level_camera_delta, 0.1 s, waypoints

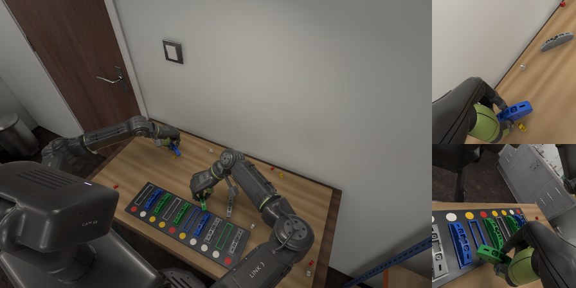R -63 788 437, -5 100 1, -98 -5 -20, 3, tips 15 33 124, 17 58 125, 7 44 64, -10 42 57, -22 41 52. L -198 788 696, 4 100 4, -76 5 -64, 4, tips 15 -32 124, 17 -57 126, 7 -44 64, -10 -41 57, -22 -41 52. Base. Camera 883, -1 74 67, 100 1 0

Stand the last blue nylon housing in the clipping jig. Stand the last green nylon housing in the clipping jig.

R519500475500517500497t502517494i502485494m500500499r500500500l500500499 L522500434498526500496t502483494i502517493m500499498r500499499l500500500 B500500500
